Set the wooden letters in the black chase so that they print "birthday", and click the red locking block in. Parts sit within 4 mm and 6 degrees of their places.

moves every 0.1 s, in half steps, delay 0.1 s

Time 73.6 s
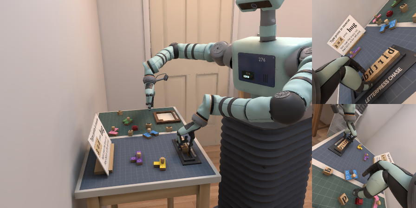C518 R490596525500600500482500402026t513513605i513566606m505536562e527538611 L525619464500600500599500514012t513478604i513443605m505462553e589559407

L502496500t501491497i501511497
Lt500497499i500504499
Lt500501500i500499500
L504496499t500501500i500498500
Lt500501500i500498500
L502492500t500502500i500498500
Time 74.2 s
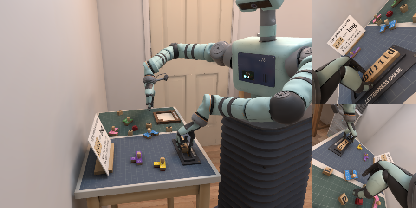C518 R490596525500600500482500402026t513513605i513566606m505536562e527538611 L525619464500600500599500514015t512480604i512442605m505462553e589559407

L502484500t500505500i500495500m500500501
L502474500t500507500i500493500m500501505e493480497
L502462500m500502506
L506450497m500501506
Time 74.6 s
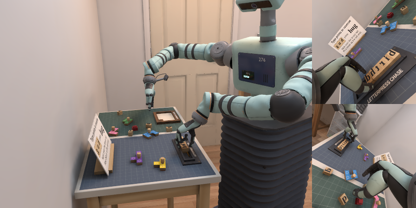C518 R490596525500600500482500402026t513513605i513566606m505536562e527538611 L524616464500600500599500514021t512484604i512437605m505463554e589557406

L513442483500494500500m500500505
L526442465500486500500
L543456435500480500500
L558472408500474500500m500500501
